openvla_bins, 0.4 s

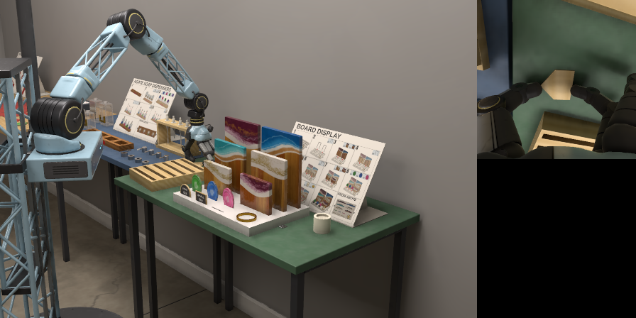R -176 17 2712, 2 96 28, 77 16 -61, 50, tips 0 -38 160, 30 125 157, 0 35 162, -30 125 157. Base. Camera 812, 0 -96 -29

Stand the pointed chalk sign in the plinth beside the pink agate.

128 129 128 128 128 128 58 128 127 129 128 123 132 128 125 128 128 125 130 128 128 128
